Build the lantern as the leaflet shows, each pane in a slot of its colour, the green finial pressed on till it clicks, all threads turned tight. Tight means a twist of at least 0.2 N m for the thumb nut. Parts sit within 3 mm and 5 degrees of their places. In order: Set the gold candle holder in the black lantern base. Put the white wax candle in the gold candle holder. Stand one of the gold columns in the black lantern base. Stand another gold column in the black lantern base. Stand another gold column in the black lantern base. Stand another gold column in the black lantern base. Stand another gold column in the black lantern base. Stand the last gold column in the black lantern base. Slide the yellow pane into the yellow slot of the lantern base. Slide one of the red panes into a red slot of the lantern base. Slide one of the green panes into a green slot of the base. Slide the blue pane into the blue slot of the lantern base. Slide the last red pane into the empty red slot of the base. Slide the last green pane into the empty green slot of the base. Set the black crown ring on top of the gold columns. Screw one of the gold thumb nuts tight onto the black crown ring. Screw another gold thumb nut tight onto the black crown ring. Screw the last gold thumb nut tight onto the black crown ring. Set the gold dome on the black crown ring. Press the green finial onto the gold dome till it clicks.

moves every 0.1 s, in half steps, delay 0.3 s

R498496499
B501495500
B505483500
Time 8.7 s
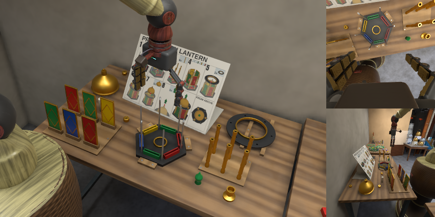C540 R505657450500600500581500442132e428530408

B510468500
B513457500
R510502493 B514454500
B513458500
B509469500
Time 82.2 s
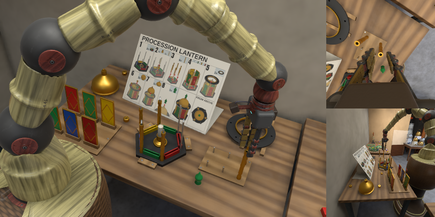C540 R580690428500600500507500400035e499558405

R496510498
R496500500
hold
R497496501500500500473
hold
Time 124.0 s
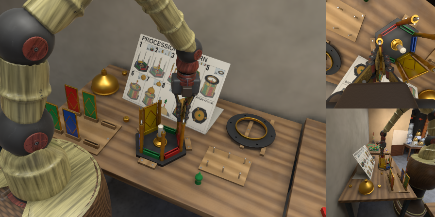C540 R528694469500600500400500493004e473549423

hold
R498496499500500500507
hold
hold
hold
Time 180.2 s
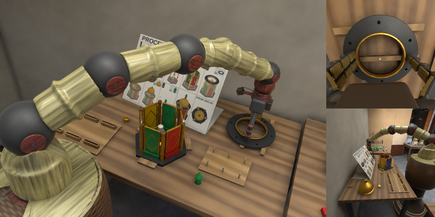C540 R603726488500600500456500410132e520612440

hold
hold
R496496498500500500478
hold
R496494498
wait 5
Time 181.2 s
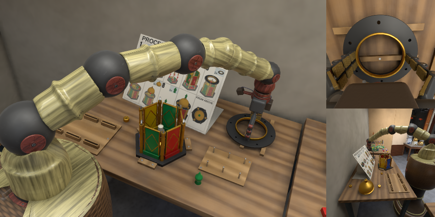C540 R603726488500600500456500410128e520612439

hold
R498496499
hold
hold
R496474498
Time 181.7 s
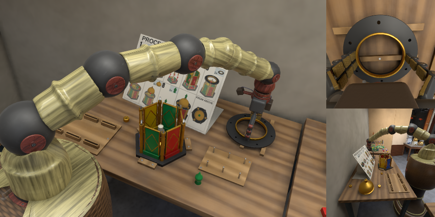C540 R603726488500600500456500410128e520612439

R496446498
R498406499501500498500
R496380498
R496366498
R496366500
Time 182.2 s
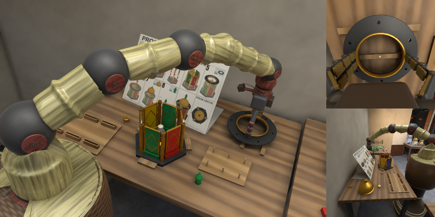C540 R603719488500600500456500410127e519609439

R496368500
R487372499
R460382491
R429402483
R399440476
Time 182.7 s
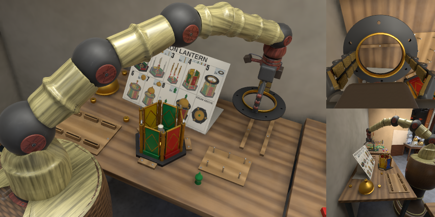C540 R602686488501600500456501410127e514590436

R381478472
R375504471
R378508473
R378510473
R375510469
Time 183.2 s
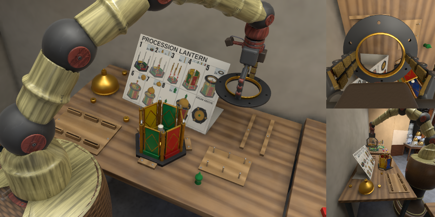C540 R579670482501600501456501410127e498564430

R375508471
R375508471
R376508472
R377510470
R379510471
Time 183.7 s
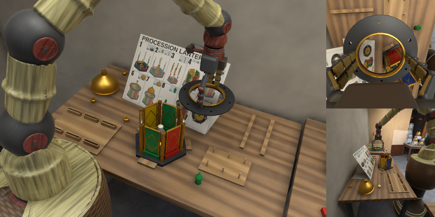C540 R546675475501600501456501410127e477548422

R385512472
R413516478
R447518487
R480510495
R496500498
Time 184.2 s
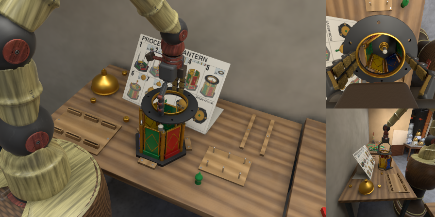C540 R514679468501600501456501410127e459539415

hold
hold
hold
hold
R501496498
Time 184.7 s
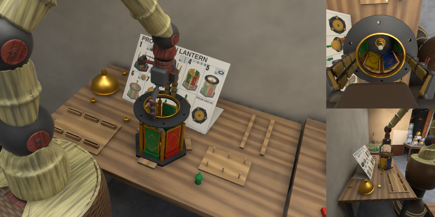C540 R509682467500600500456500410127e457538415

R503496499
hold
hold
hold
R499498497
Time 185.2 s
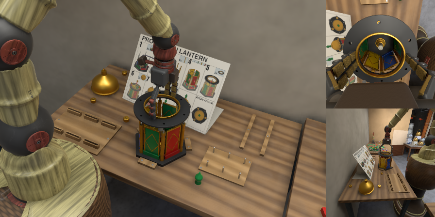C540 R510682467500600500456500410127e457539415

R499502497
R501506498
R500506500
R499506497
R497506497
R499506497
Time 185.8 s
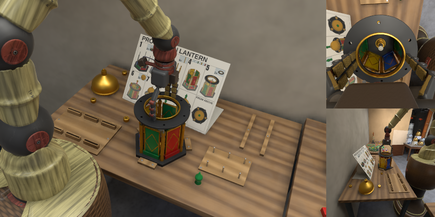C540 R510684467500600500456500410127e458539415

R499504497
R501504498
R499506497
R498506499
R498506499
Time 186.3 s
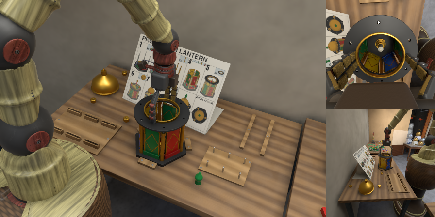C540 R510687467500600500456500410127e459540417

R499506497
R499504497
R499500497
hold
R499498497
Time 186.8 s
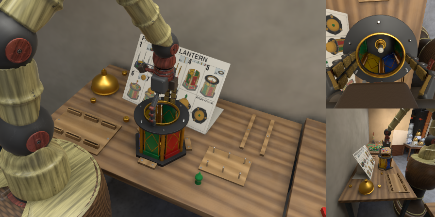C540 R510690467500600500456500410127e461542418

hold
R499494497
hold
hold
hold
R500498500500500500510
hold
R499500497
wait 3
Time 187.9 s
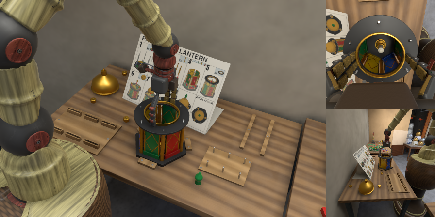C540 R510690467500600500456500410127e461542419

R499470497
R494444504500492500500
R467446529500460500500
R437470557499426502500
R428488566499408502500
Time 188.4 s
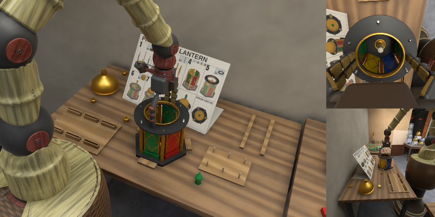C540 R510688467500600500456500410132e460541418

R431496563499402502500
R437498555502400501500
R441498552502398501500
R444498551501400503500
R443502553501400503460
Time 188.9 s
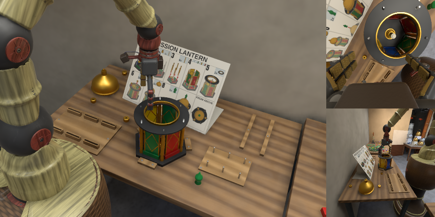C540 R495681481500600499521499402132e452539420

R443516553501400503460
R446536550502404501460
R465572532502420501500
R483602514502440501500
R495616502503466503460
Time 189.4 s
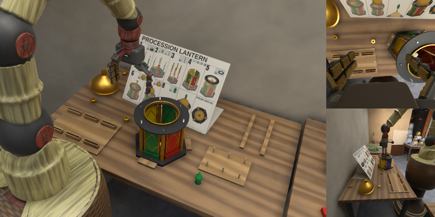C540 R479683496501600499592499461132e447541428

R499612497504490502460
R503590495503500499460
R501560494503502499460
R500528496503502499460
R501508494502500501461
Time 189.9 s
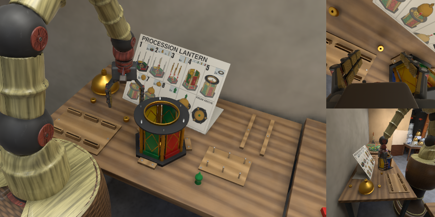C540 R474709502500600499600500507104e451555445

R502498496502500501500
hold
hold
R500510500
R501524498
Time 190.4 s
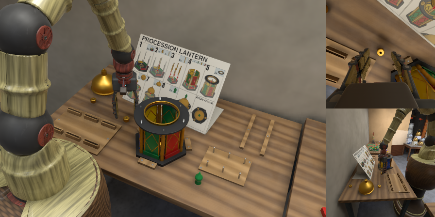C540 R474718501500600500600500507062e453560449

R499526497
R499520497
R499508497
hold
hold
